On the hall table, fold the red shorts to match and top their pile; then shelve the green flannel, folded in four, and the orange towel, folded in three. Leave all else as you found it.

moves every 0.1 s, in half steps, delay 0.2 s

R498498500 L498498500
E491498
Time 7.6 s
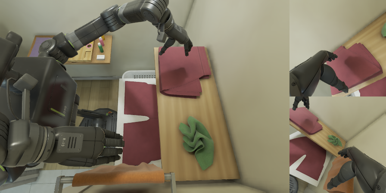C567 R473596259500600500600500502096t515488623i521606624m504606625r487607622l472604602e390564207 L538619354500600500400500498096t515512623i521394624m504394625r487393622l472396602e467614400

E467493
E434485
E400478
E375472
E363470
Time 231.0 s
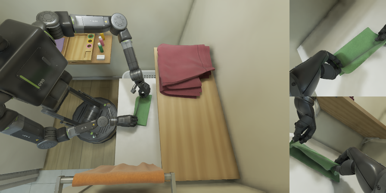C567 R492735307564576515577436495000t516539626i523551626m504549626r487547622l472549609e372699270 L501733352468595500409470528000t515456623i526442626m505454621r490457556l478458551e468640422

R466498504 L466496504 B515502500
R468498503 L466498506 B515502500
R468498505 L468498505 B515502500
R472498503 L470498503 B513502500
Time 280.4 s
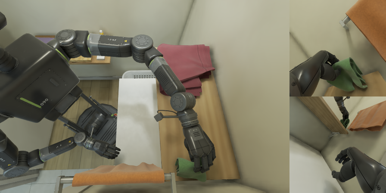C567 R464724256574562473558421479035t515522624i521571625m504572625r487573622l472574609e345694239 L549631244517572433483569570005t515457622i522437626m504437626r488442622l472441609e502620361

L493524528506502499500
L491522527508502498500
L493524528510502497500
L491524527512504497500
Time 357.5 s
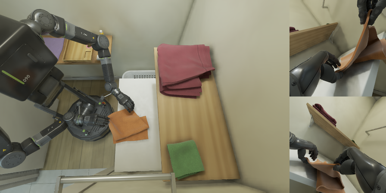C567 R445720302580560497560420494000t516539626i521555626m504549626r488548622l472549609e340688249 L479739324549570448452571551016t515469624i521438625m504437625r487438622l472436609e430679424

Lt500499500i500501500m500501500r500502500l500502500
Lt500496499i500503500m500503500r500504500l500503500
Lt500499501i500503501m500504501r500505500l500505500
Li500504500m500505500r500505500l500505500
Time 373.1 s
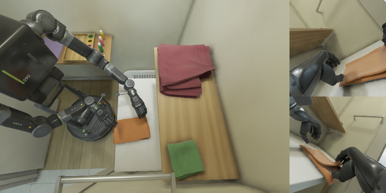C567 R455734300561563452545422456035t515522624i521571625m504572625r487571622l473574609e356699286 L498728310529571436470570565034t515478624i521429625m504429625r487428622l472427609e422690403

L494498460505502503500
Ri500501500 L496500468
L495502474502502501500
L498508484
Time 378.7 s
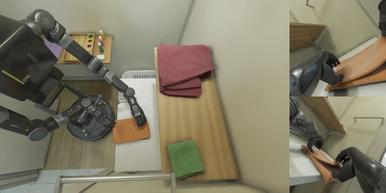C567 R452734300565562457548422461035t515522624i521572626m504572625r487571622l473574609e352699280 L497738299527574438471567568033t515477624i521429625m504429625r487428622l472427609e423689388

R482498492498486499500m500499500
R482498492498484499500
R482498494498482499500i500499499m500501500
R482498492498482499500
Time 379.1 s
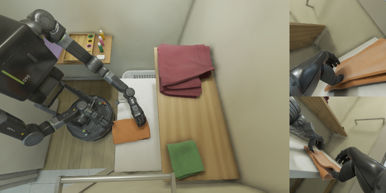C567 R448733298570561463551421467035t515522624i521572626m504570625r487571622l473574609e347698273 L497737299527574438471568568034t515478624i521429625m504429625r487428622l472427609e423689388

R483498492498484499500i500499500
R483500492498484499500
R484500494498486499500 Lt500507501
R486498493498488499500
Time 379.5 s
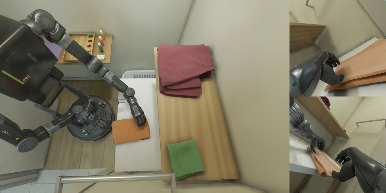C567 R445733297574560469554420474034t515522624i521571625m504571625r487571622l473574609e344697267 L497737299527574438471568568034t515478624i521429625m504429625r487428622l472427609e423689388

R490498494499492498500
R495498497500494500500
hold
hold
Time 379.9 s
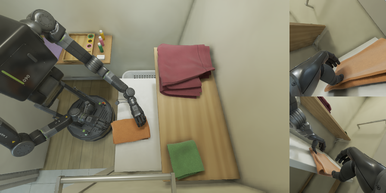C567 R443733296577559474555419479034t515522624i521571626m504571625r487571622l473574609e342695262 L497737299527574438471568568034t515478624i521429625m504429625r487428622l472427609e423689388

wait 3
R502500499 Lt501507501
hold
R502498499
hold
hold
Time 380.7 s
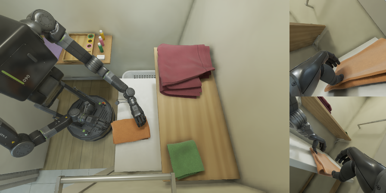C567 R443733296577559475555419479034t515522624i521571626m504571625r487571622l473574609e342694261 L497737299527574438471568568034t515478625i521429625m504429625r487428622l472427609e423689388

hold
R499502496499496498500t500496500i500505500m500505500r500505500l500504500
R498504492499494498500t500495500i500506500m500506500r500506500l500505500
R496506486498490499500
R498508484498488499500
R496512478498484499500
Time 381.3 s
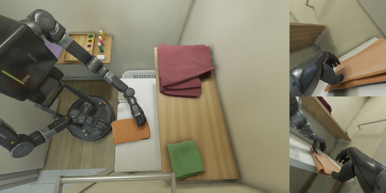C567 R443734296578558476555419481041t515519624i521575626m504575625r487575622l473577609e342694260 L497737299527574438471568568034t515478625i521429625m504429625r487428622l472427609e423689388

R498514478498482499500t500498500i500502500m500501500r500502500l500502500
R498514478497480497500t500497500m500502500r500503500l500503500
R501514479499480496500
R501516481499480498500
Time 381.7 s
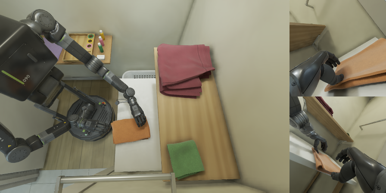C567 R443736291581557485556418489046t515516624i521578626m504578625r487578622l473580609e342690253 L497737299527574438471568568034t515478625i521429625m504429625r487428622l472427609e423689388

R507514480499480498500
R510516483499480498500
R514514484499480496500
R513514488501482496500
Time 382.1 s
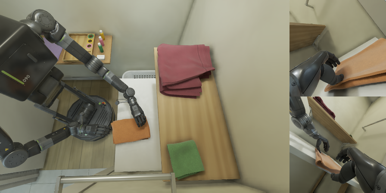C567 R444740288583555496555416497049t515515624i521579626m504579625r487580622l473582609e344687248 L497737299527574438471567568034t515478625i521429625m504429625r487428622l472427609e423689388

R515512488501486498500
R513508493500490500500
R509506496500492500500
hold
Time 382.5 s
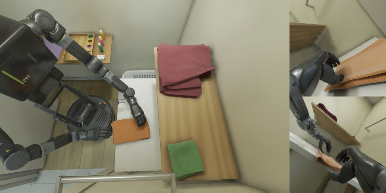C567 R447742285585553506553415503050t515515624i521579626m504579625r487580622l473582609e348685247 L497737299527574438471567568034t515478625i521429625m504429625r487428622l472427609e423689388

R500500500500498500500
hold
hold
R501498502
Lt501507500
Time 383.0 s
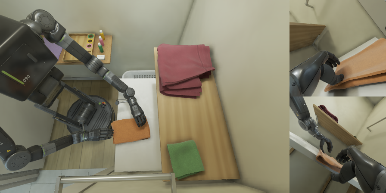C567 R447743285584553508553415505050t515515624i521579626m504579625r487580622l473582609e349685247 L497737299527574438471567568034t515478625i521429625m504429625r487428622l472427609e423689388

hold
R501498502
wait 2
R501500502t500497500i500504500m500503500r500503500l500503500 Lt501507501
R503502503
R505504505i500503500
R509504504
R509504502
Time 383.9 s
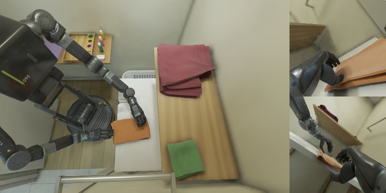C567 R448743285584553508553415505054t515513624i521582626m504581625r487582622l473584609e350685247 L497737299527574438471567568034t515478624i521429625m504429625r487428622l472427609e423689388

R511504501
R511502501
R511500503
R511500503
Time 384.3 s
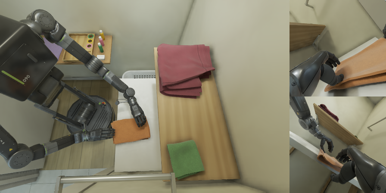C567 R450745286584553508553415505055t515512624i521582626m504582625r487583622l473585609e352686249 L497737299527574438471567568034t515478624i521429625m504429625r487428622l472427609e423689388

R513500501
R513498501 Lt501506501
R511498503 Lt501506502
R511498503
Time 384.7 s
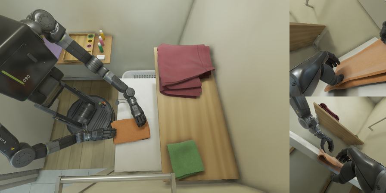C567 R452745286584553508553415505055t515512624i521582626m504582625r487583622l473585609e353686250 L498737299527574438471567568034t515478624i521429625m504429625r487428622l472427609e423689388

R511498501
R513498501
R513498501 Lt500507500
R513498501
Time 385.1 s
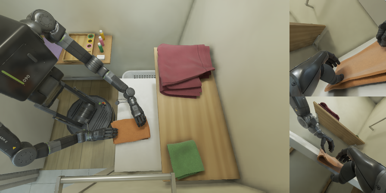C567 R454745286584553508553415505055t515512624i521582626m504582625r487583622l473585609e355686251 L497737299527574438471567568034t515477625i521429625m504429625r487428622l472427609e423689388

R513498501
R511496501t500502500i500497500m500497500r500497500l500497500
R507492502t501505500i500498500m500499500
R502488501t500502500m500498500l500499500
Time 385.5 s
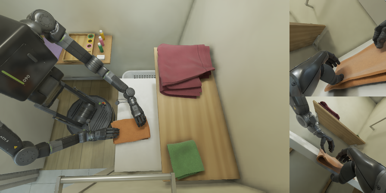C567 R457745286584553508553415505055t515512624i521582626m504582625r487583622l473585609e357686252 L497737299527574438471567568034t515477625i521429625m504429625r487428622l472427609e423689388

R500486500t500504500i500498500l499500500
R500486500t500499500i500499500
R499486502
R498486501
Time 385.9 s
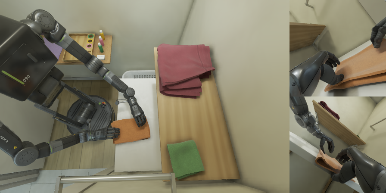C567 R458743286584553508553415505050t515515624i521580626m504580625r487580622l473582609e357686251 L497737299527574438471567568034t515478625i521429625m504429625r487428622l472427609e423689388

R498486501l501500500 Lt500507500
R500488500
R501486502
R501486502
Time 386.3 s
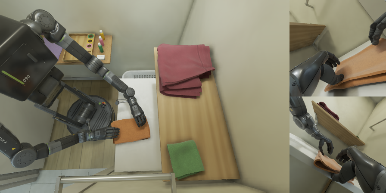C567 R458741286584553508553415505050t515514624i521579626m504580625r487580622l472582609e356685249 L497737299527574438471567568034t515478624i521429625m504429625r487428622l472427609e423689388

R500486500t500501500i500499500r500499500
R500486500t500505500i500495500m500495500r500495500l500496500
R500486500
R502488501t500501500i500499500m499500500r500495500l500495500
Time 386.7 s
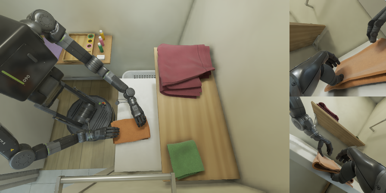C567 R458738287584553508553415505050t515514624i521579626m504580625r487580622l473582609e355684248 L497738299527574438471567568034t515478624i521429625m504429625r487428622l472427609e423689388

R507492502t500505499i500497499m500499500r500494500l500494500 Lt500507501
R509498504t500501500r500498500l500497500
R511498503t500506499i500495499m500497499r500496500l500495500
R509498502t501510498i500494499m500496499r500497500
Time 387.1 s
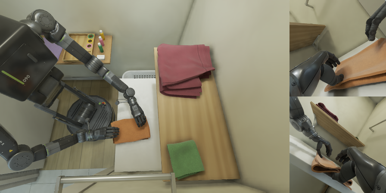C567 R459736287584553508553415505041t515519624i521574625m504576625r487572622l473575609e355684247 L497737299527574438471567568034t515478624i521429625m504429625r487428622l472427609e423689388

Rt500499500i500502500m500499500r500503500l500503500
Ri500504501
hold
hold
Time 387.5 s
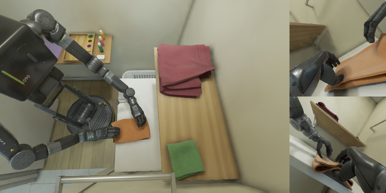C567 R460736287584553508553415505031t516526623i521570624m504573624r487571622l473573609e356684248 L497737299527574438471567568034t515478624i521429625m504429625r487428622l472427609e423689388

Lt501507501
hold
hold
R498500501
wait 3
Rt500505500i500495500m500496500r500494500l500496500
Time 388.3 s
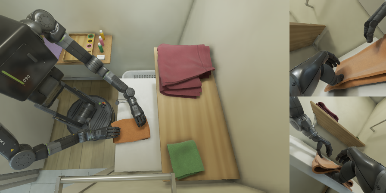C567 R460736287584553508553415505040t515519624i521575625m504574625r487575622l473577609e356684248 L497737299527574438471567568034t515478624i521429625m504429625r487428622l472427609e423689388

Lt501506501
Ri500495500m500496500r500494500l500496500
Rt500504500i500494500m500496500r500494500l500496500
Ri500495500m500496500r500494500l500496500
Rt500503500i500494500m500496500r500494500l500495500
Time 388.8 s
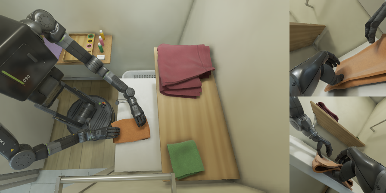C567 R460736287584553508553415505030t515524624i521568626m504569625r487568622l473572609e356684248 L497737299527574438471567568034t515478624i521429625m504429625r487428622l472427609e423689388

Rt500503500i500494500m500496500r500494499l500495500
Rt500504500i500494500m500496500r500494499l500495500
Rt500504500i500494499m500496500r500494500l500495500
Rt500504500i500494499m500496500r500495500l500494500
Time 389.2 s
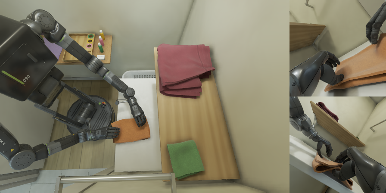C567 R460736287584553508553415505021t515527624i521562626m504565625r487561622l473567609e356684248 L497737299527574438471567568034t515478624i521429625m504429625r487428622l472427609e423689388

Rt500504500i500495500m500496500r500495500l500494500 Lt500507501
Rt500504500m500496500r500495500l500494500
Rt500505500i500495500m500496500r500495500l500494500
Rt500506500i500494500m500496500r500495500l500494500
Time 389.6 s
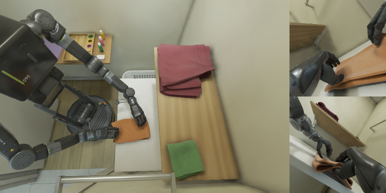C567 R460736287584553508553415505012t515531624i521556626m504560625r487554622l472559610e356684248 L497737299527574438471567568034t515478625i521429625m504429625r487428622l472427609e423689388

Rt500507499i500493499m500495500r500495500l500494500
Rt500508499i500492498m500495500l500494500
Rt500504499i500496499m500495500
Rm500494500
